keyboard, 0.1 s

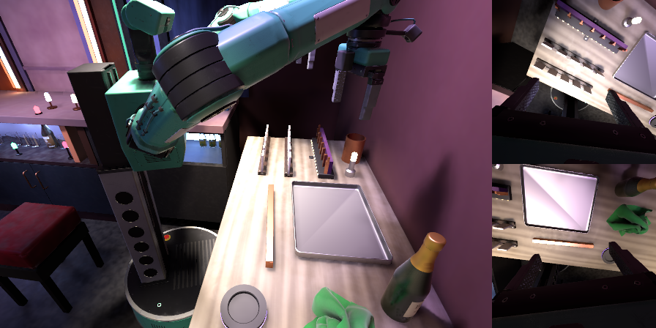R 234 185 542, 0 100 0, 19 0 -98, 110. L 235 186 1063, 0 100 0, 19 0 -98, 110. Base. Camera 614, -1 53 85, 100 1 0

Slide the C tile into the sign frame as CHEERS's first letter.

B 7 4 -0.2
